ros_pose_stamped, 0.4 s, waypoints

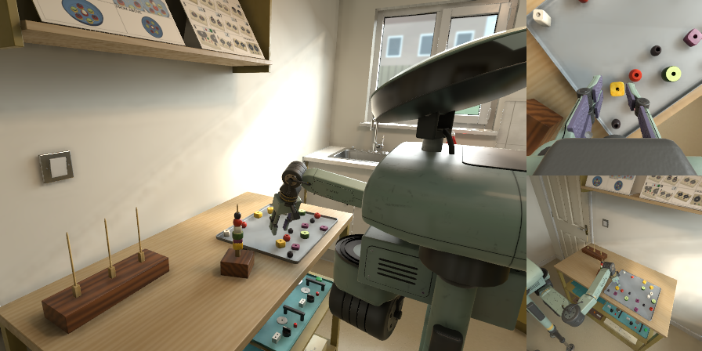R 628 -393 86, 32 -23 -92, -59 -81 0, 38. Base. Camera 128 550 574, 50 -82 -27, -85 -52 1
pose: {position: {x: 0.6277, y: -0.3927, z: 0.0857}, orientation: {x: 0.930, y: -0.305, z: 0.195, w: 0.062}}
gripper: {position: 0.0382}
base: {forward: 0.0000, left: 0.0000, turn_left: 0.000}

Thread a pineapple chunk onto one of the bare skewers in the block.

pose: {position: {x: 0.6228, y: -0.3983, z: 0.0298}, orientation: {x: 0.934, y: -0.284, z: 0.207, w: 0.063}}
base: {forward: -0.0002, left: -0.0001, turn_left: 0.000}
